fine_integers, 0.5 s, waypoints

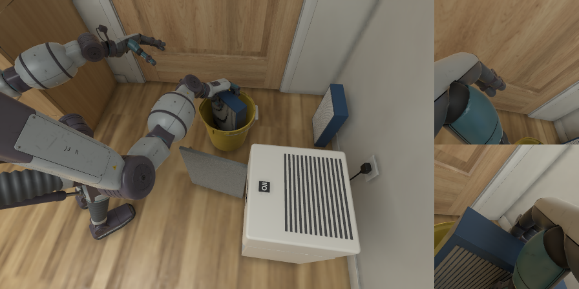R 765 -60 329, 28 -15 -95, 95 -7 29, 58, tips 21 20 154, 29 96 154, 6 100 154. L 594 205 524, 60 -67 -44, -68 -72 17, 119, tips 21 14 152, 30 -130 154, 6 -130 154. Camera 316 -631 1172, 27 42 -87, 79 -61 -4
76503,-6049,32923,20998,19083,1513,5824,2096,1976,15359,2937,9639,15428,618,10041,15448,59409,20478,52374,21744,-7341,12486,11900,2137,1350,15194,2993,-12959,15360,578,-13009,15448

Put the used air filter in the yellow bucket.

76421,-6011,31747,20977,19078,1609,4411,2217,4672,14854,2922,8286,15196,625,9161,15302,59375,20416,52402,21679,-7465,12437,11900,2135,1348,15195,2993,-12955,15362,578,-13005,15449
